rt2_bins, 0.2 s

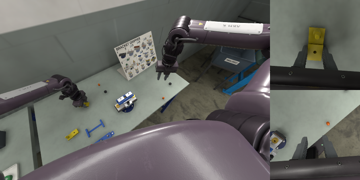R 433 -299 232, -1 0 -100, -34 -94 0, 33. L 517 266 16, 0 0 -100, 98 -20 0, 31. Base. Camera 123 -21 677, 52 -16 -84, -30 -96 0

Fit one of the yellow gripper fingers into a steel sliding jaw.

0 128 128 128 128 128 128 178 128 128 131 128 128 128 255 128 128 128
